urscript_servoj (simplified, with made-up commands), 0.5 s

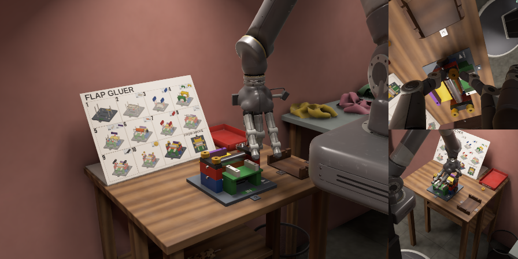R joints 31 33 21 117 -30 39 -153, 521 -103 124, 0 0 -100, -85 53 0, 29, tips 0 -28 176, 30 123 158, 0 25 178, -30 123 159. Torso joints 797. Base. Camera -238 735 547, 74 -60 -32, -64 -77 -4
servoj([0.5353, 0.5696, 0.3673, 2.0491, -0.5293, 0.6796, -2.6779])
rq_move(206)
set_thumb([0.000, -0.028, 0.176])
set_index([0.030, 0.123, 0.158])
set_middle([0.000, 0.025, 0.178])
set_ring([-0.030, 0.123, 0.159])
set_torso([0.797])
set_base([0.000, 0.000, 0.0000])

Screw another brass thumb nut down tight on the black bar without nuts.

servoj([0.5348, 0.5692, 0.3677, 2.0505, -0.5289, 0.6784, -2.6828])
rq_move(220)
set_thumb([0.000, -0.022, 0.176])
set_index([0.030, 0.125, 0.157])
set_middle([0.000, 0.021, 0.178])
set_ring([-0.030, 0.125, 0.157])
set_base([0.000, 0.000, -0.0002])
